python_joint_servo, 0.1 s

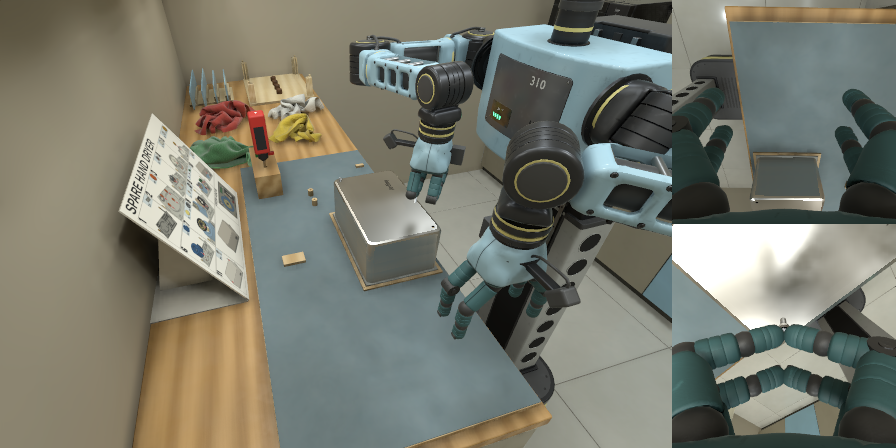R joints 92 6 -83 104 -87 97 48, 338 62 1034, 0 -2 -100, -65 -76 1, 0, tips 19 -7 109, 19 8 109, -19 6 108, -19 -6 108. L joints 118 83 -109 123 -82 95 40, 382 333 1041, 0 -1 -100, 100 0 0, 95, tips 18 56 132, 19 -56 131, -19 -56 131, -19 56 131. Torso joints 721. Base. Camera 656 580 1440, -20 -76 -62, -96 28 -3
right.servo_j([1.598, 0.113, -1.452, 1.811, -1.521, 1.700, 0.839])
right.gripper.move(0.000)
right.move_thumb(0.019, -0.007, 0.109)
right.move_index(0.019, 0.008, 0.109)
right.move_middle(-0.019, 0.006, 0.108)
right.move_ring(-0.019, -0.006, 0.108)
left.servo_j([2.053, 1.440, -1.894, 2.140, -1.433, 1.666, 0.694])
left.gripper.move(0.095)
left.move_thumb(0.018, 0.056, 0.132)
left.move_index(0.019, -0.056, 0.131)
left.move_middle(-0.019, -0.056, 0.131)
left.move_ring(-0.019, 0.056, 0.131)
torso.move(0.721)
base.move(0.000, 0.000, 0.000)

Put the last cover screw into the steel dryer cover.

right.servo_j([1.567, -0.011, -1.504, 1.757, -1.570, 1.645, 0.906])
right.move_thumb(0.019, -0.004, 0.106)
right.move_index(0.019, 0.002, 0.105)
right.move_middle(-0.019, 0.002, 0.105)
right.move_ring(-0.019, -0.003, 0.105)
left.servo_j([2.053, 1.438, -1.894, 2.139, -1.431, 1.666, 0.696])
left.gripper.move(0.096)
left.move_ring(-0.019, 0.055, 0.131)
